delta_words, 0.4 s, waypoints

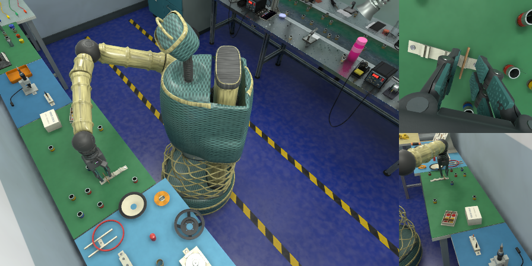R -444 1129 575, 9 99 -12, -78 -1 -63, 28. Camera 1987, 1 81 59, 100 -1 0

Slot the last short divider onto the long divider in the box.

R down 19 tipaway 0 close 15
